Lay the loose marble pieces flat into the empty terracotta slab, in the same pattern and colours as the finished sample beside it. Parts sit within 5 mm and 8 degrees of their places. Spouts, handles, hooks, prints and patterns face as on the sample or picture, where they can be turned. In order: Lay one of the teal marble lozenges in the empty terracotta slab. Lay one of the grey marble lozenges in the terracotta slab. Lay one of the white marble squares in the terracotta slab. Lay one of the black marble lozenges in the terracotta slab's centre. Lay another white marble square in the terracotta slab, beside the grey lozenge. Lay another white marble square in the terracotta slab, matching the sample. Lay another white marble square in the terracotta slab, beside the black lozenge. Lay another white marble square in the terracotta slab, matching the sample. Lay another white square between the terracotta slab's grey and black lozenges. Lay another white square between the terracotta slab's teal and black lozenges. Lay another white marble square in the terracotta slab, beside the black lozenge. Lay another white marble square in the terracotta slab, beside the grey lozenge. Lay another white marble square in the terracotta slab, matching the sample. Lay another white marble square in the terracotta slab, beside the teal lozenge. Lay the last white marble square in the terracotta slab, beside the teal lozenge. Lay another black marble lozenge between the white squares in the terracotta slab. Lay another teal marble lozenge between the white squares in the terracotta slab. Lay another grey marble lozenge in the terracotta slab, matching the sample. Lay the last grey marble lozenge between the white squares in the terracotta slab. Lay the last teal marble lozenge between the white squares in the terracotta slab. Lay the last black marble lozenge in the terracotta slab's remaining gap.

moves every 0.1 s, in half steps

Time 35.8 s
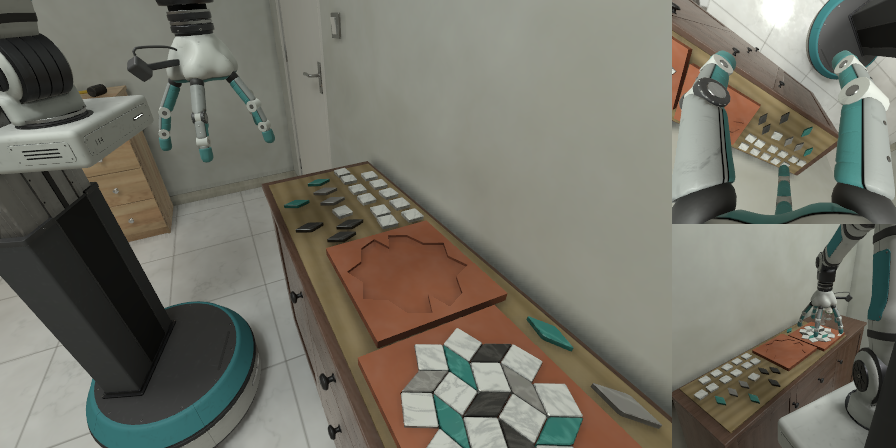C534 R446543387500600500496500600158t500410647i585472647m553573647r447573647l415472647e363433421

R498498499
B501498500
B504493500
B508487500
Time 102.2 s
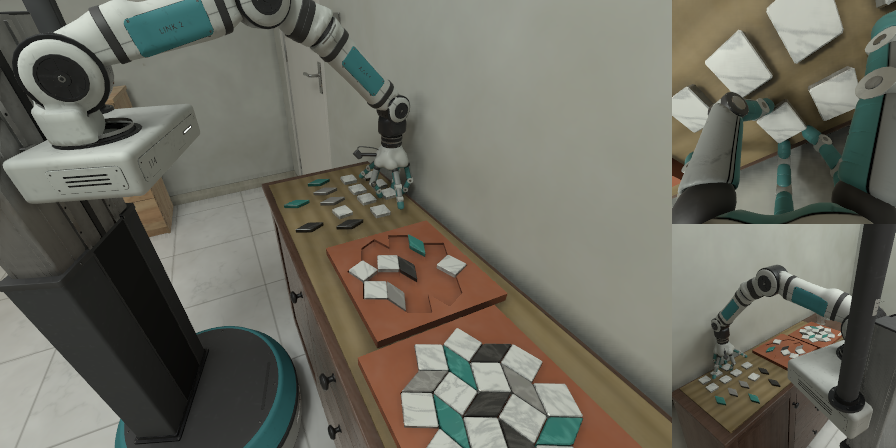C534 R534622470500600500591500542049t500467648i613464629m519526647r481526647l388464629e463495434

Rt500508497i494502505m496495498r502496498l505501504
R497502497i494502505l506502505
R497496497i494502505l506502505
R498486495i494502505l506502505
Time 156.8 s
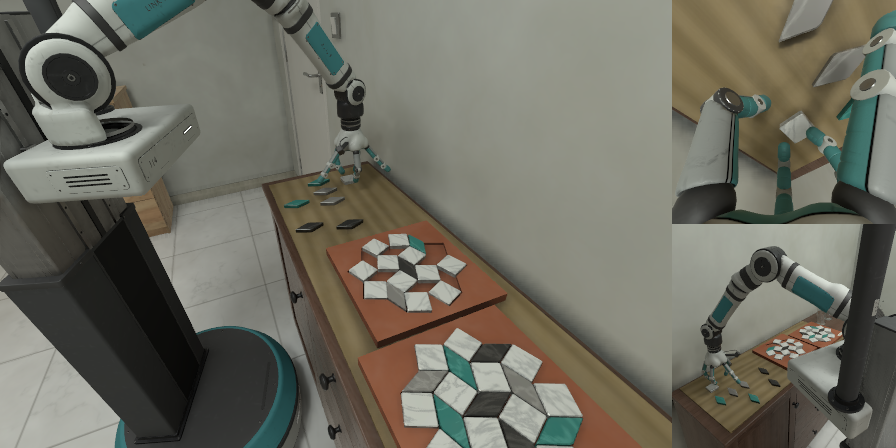C534 R505614487499600501474498596060t500462647i613464629m523530646r478531647l391464632e449479445

R483516551499490497500
R488518532500494500500
R493510512500496500500
R497502501
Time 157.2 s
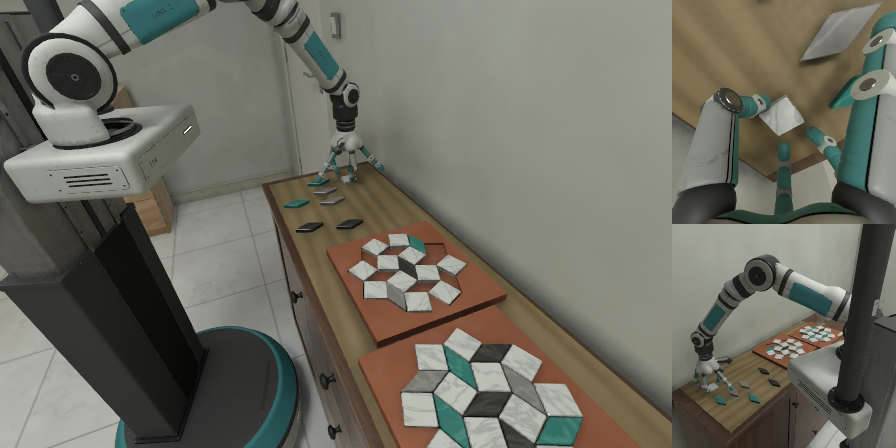C534 R502618498500600500467500594060t500462647i613464629m523530646r478531647l391464632e448484450

hold
hold
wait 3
R498496495
hold
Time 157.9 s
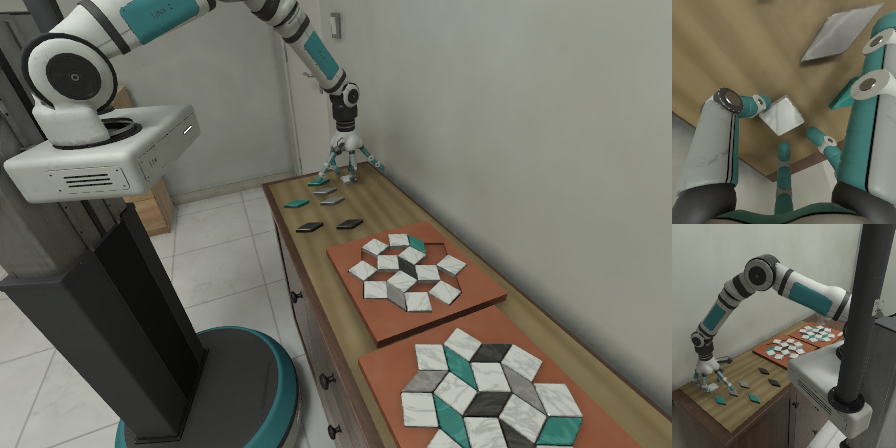C534 R502618498500600500467500594060t500462647i613464629m523530646r478531647l391464632e447483450

hold
hold
R500516500500502500500t500504500m498498501r503496500
R500532500t500505500m497497501r503495500
R500524500t500505500r504495500
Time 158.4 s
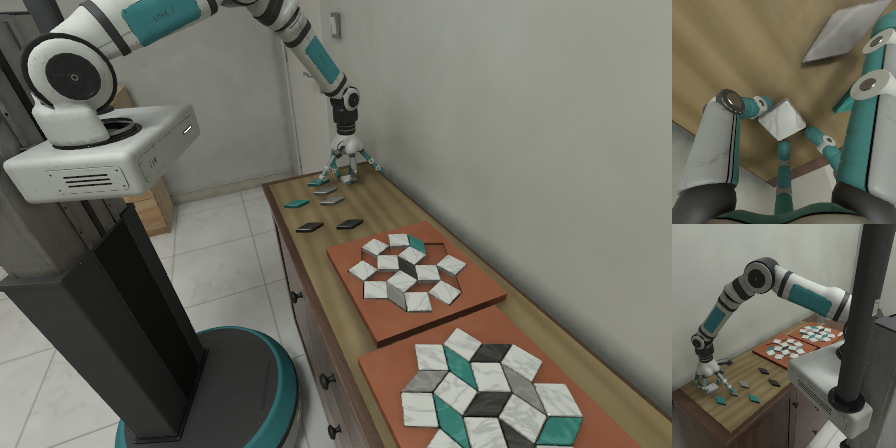C534 R502622498500600500468500595054t500465647i613464629m522529647r479528647l391464632e448486451

Rt500505500m496495500r504495500
R497502497t500505500m496496500r503495500
Rt500500499m496496500r500499500
Rt500504498m498498498r502497498l497499497
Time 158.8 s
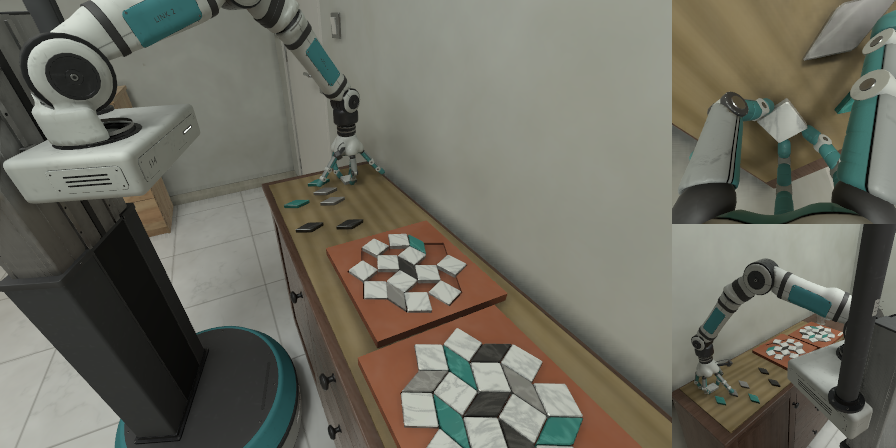C534 R502622498500600500468500595048t500467647i613464629m519526647r482526647l391464632e448487451

Rt500507497i496501503m497496497r503495497l501500500
Ri494502506m498496498l503501503
R497500497i494502505m499496499l504501503
R497494497i494502505l503501502
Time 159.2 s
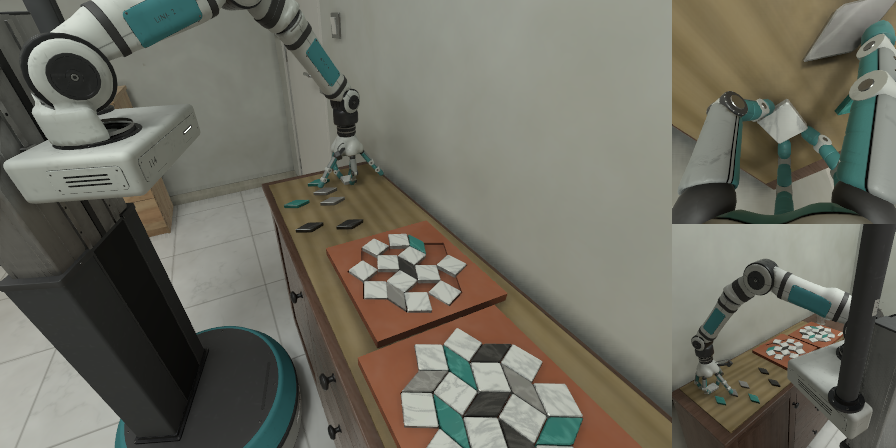C534 R502622498500600500468500595047t500468646i607465634m518526646r482525646l395466636e448487451

R498486495i494502505r502495499l503501502
R502472490502502501500i494502505l505502504
R507462481l506502504
R516462463502504501500i499500501l504501503
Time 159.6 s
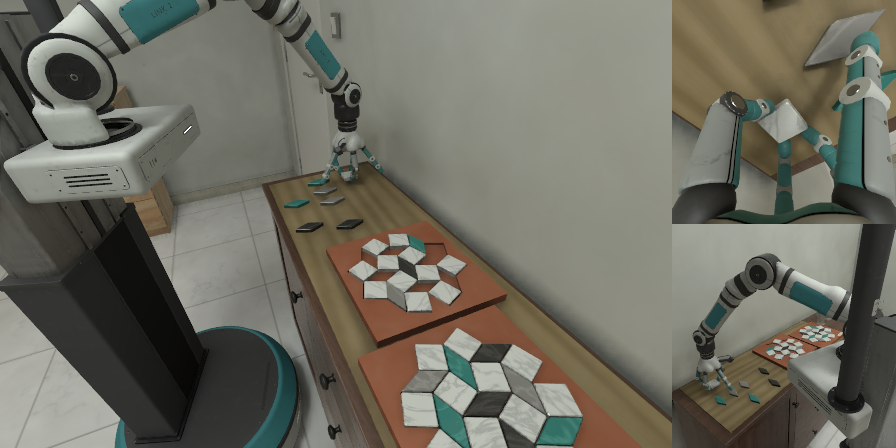C534 R504617495500600501469499595047t500468646i601467639m519526646r482525647l401468640e448483449

R523466445502508501500
R534470423502510501500
R542476407502510501500m499495499r501494498l499500499
R546482396502510501500
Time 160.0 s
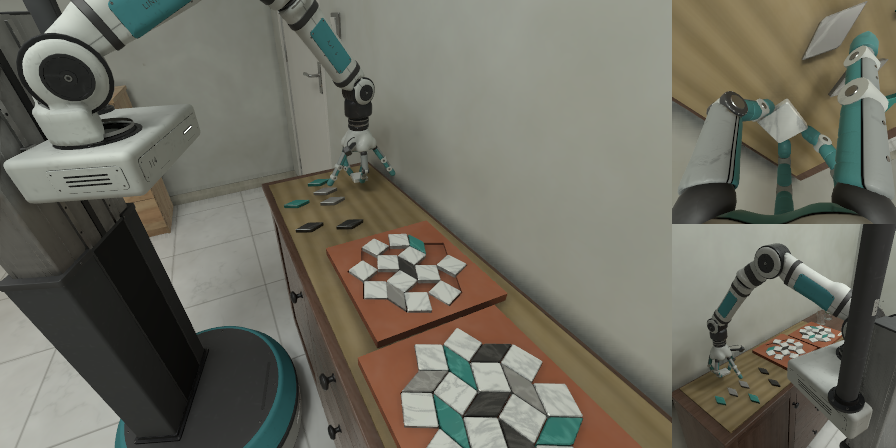C534 R512611477499600503476497597047t500468647i601467639m519526647r482525647l401468641e451476439

R548488392502510501500
R550492391502510501500m500496498l502501501
R548496390502512501500
R548496390503512499500l503501502
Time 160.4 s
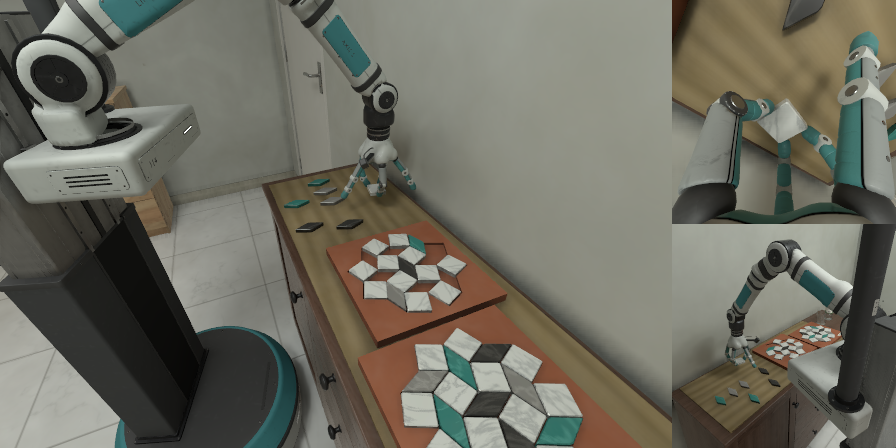C534 R523610453499600505485495599047t500468647i601467639m519525646r482525647l402468641e457474426

R548496390503510499500m500496499l503501502
R550498391504510500500
R550498393504510501500
R548498392502510501500
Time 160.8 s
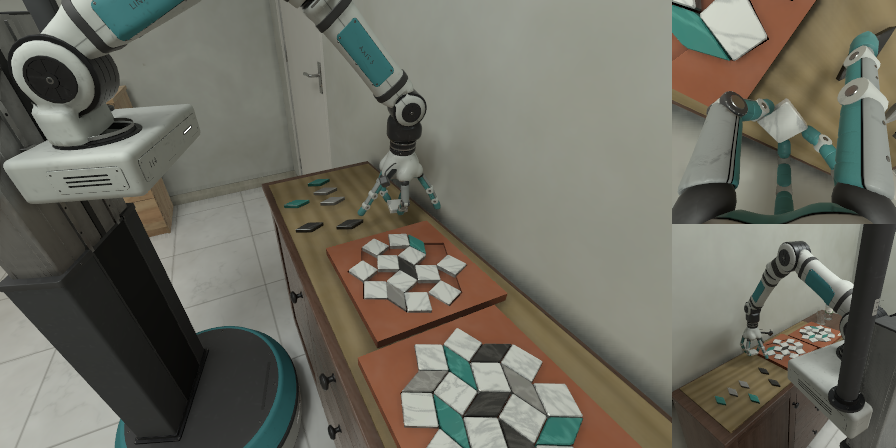C534 R534610429499600508492492599047t500468647i601467639m519525646r482525647l405469643e463476412

R548498392503512499500
R548502392503512499500
R546504398503510499500
R541506411503510499500
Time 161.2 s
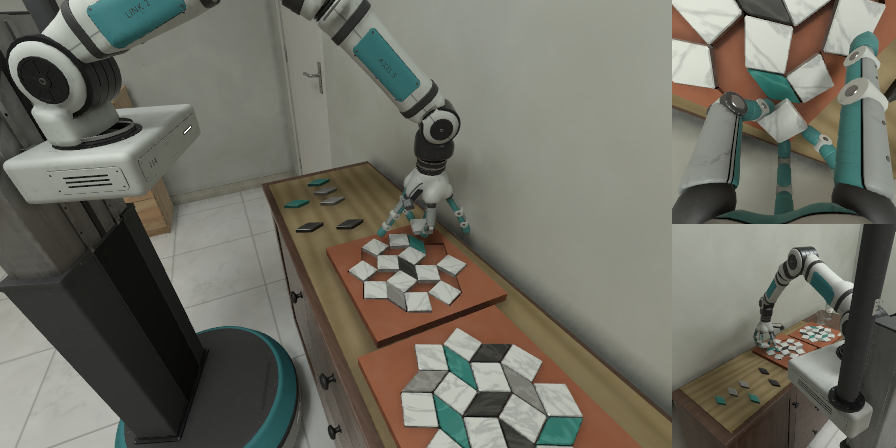C534 R545611406500599511501489599047t500468647i601467639m519525646r482525647l405469643e467482399

R533508425501510498500
R521512446500508500500
R513512466500506500500
R506506485
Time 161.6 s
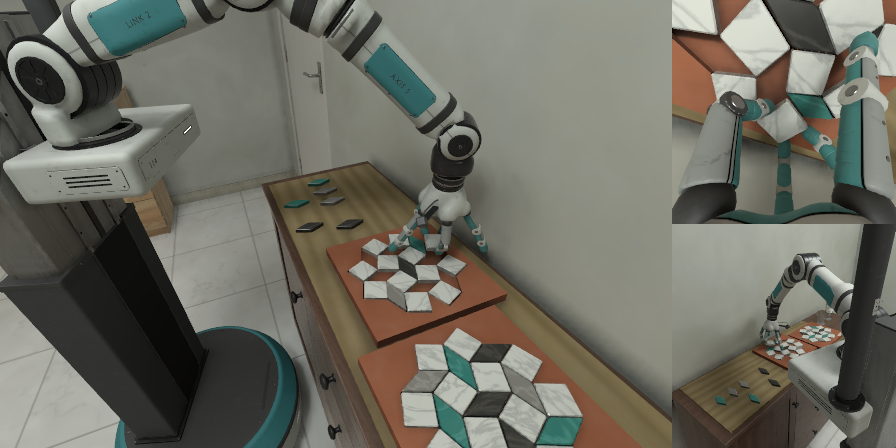C534 R550614395500599511506489599047t500468647i601467639m519525646r482525647l405469643e469488392

hold
R498496499501500498500
hold
R498498499m501496499r500494498
hold
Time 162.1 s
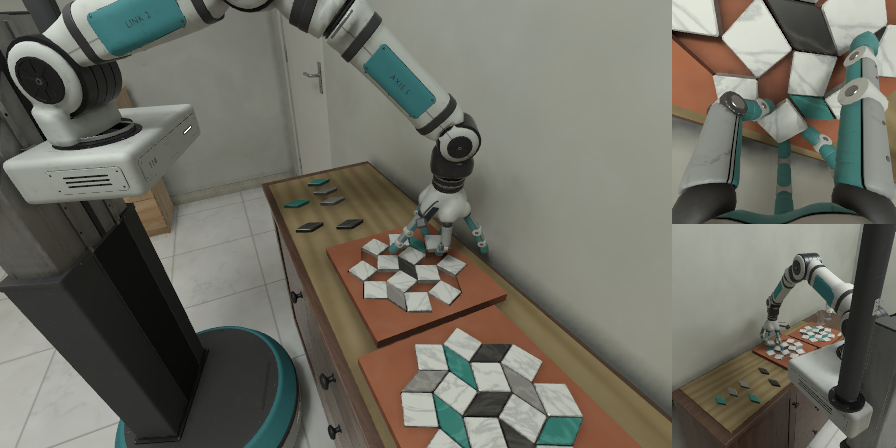C534 R550614395501599511506489599047t500468647i601467639m519525646r482525647l405469643e469488392

hold
hold
R497498501
hold
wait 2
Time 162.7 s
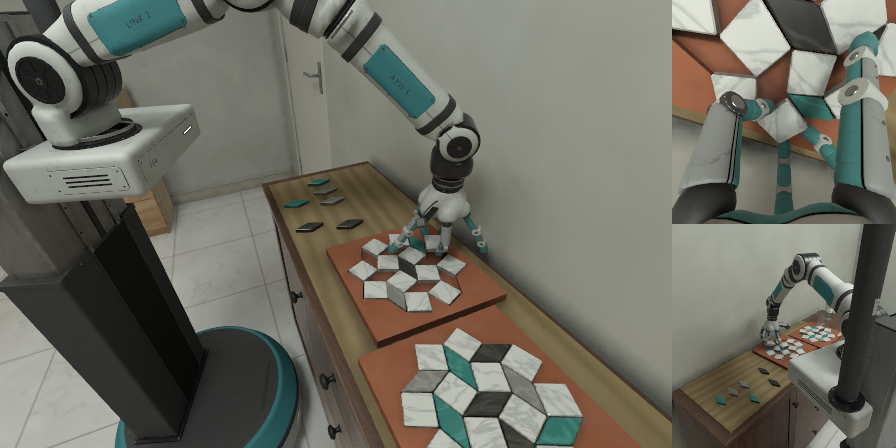C534 R550614396501599511506489599047t500468647i601467639m519525646r482525646l405469643e469488392

R500500500499500502500m501497500r500495499l500500499
R500504500t500506498i502499498l499500499
R500510500i503499498r500496499
R499512497t500505498m501497499l497499499
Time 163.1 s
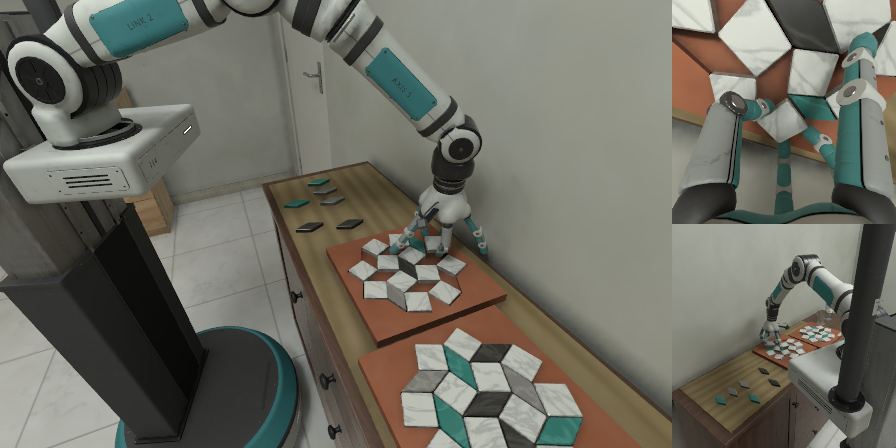C534 R550616396500599511506489599047t500468647i600467640m520525647r482525647l404469642e470490392

R499510497i504499497l497499498
R498506499i504499497m500498499
R498502499l498499498
Rr500496499
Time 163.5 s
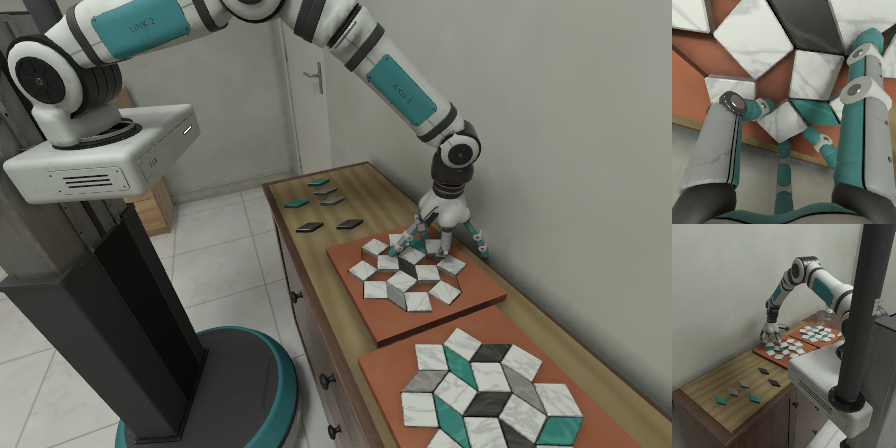C534 R550618396500599511506489599047t500467647i604466637m519526646r482525647l402468640e471491392

Ri502499498l498499499
hold
Rt500504499m500498500r500497499
R498500499t500501500i502500499m500499500r500499500l501500500
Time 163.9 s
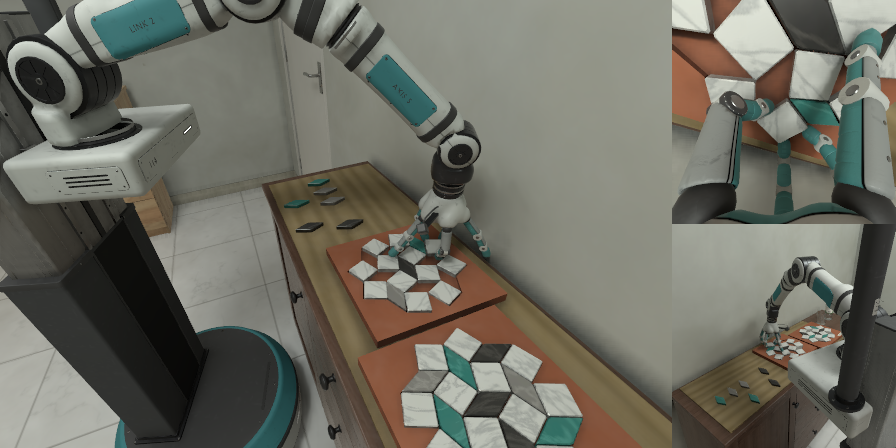C534 R550618396500599511506489599048t500467647i603466638m519526647r482525647l400467639e470491392

Rt500499500i502500499m500501500r500501500
Rm501501500r499501500
R496498499t500500499
R498486499t500499500m501501500r498502501
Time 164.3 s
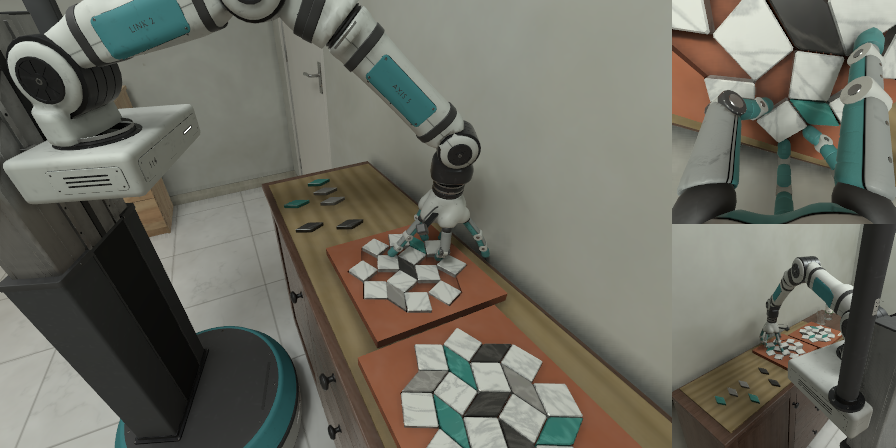C534 R550618396500599511506489599050t500466647i604467637m520527647r481526646l401468639e470491392

R498474499t500497500m502503500r497503501
R492462503496500500500i503499497r497504500l497499498
R486458508491500501500i505498496l493498495
R482456513487500499500i507497494l492498494
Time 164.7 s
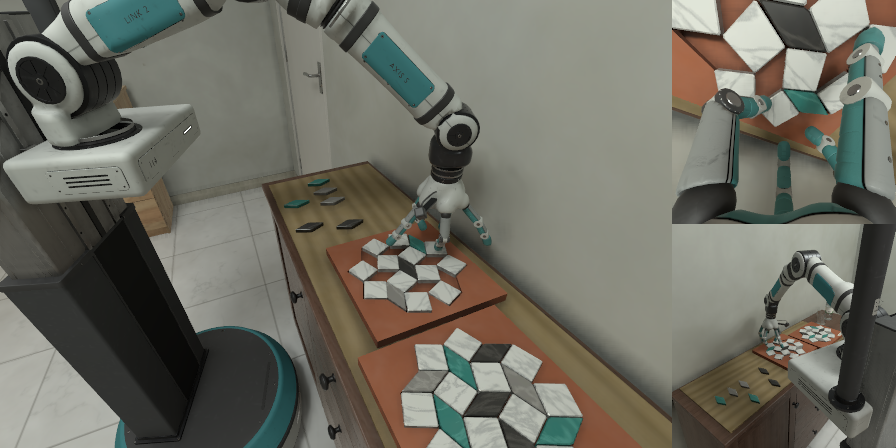C534 R548610397500600507507493600057t500463647i605466636m522529647r479529647l397466636e468485394

R477460515485500501500m500501500l493498495
R484474509489500500500l495498496
Ri504499496l496499497
Rl496499497
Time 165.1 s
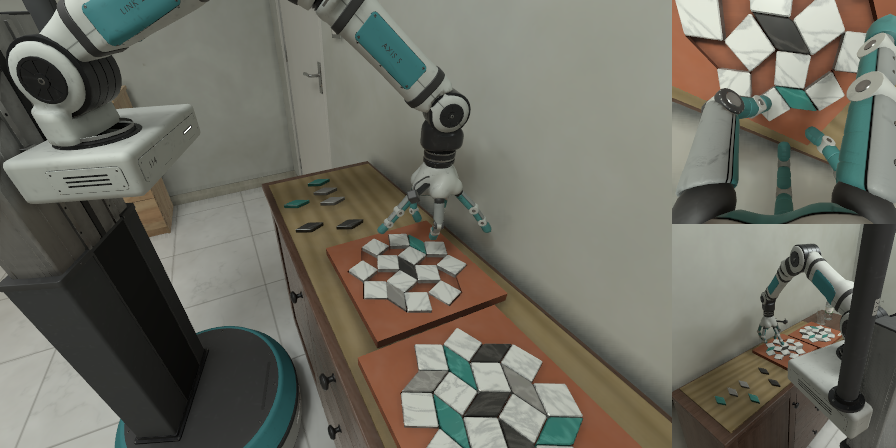C534 R546605399500600500507500600058t500463647i610464631m522530647r478530647l391464632e466479397

hold
Ri504499496
Rt500492502i504499496m505506502r495506502
Rt500477505m514520505r485520505
R498498499t500460503m523532503r478530503
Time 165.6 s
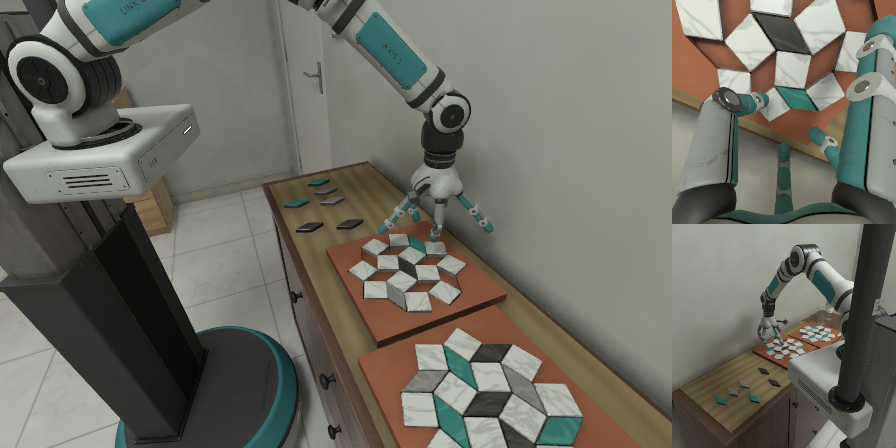C534 R546605399500600500507500600076t500453650i610464631m527537649r473537649l387464629e466479397

Rt500456497i502499498m523532498r475535497
Rt500472495m518525495r482525495
Rt500487496i503499497
hold
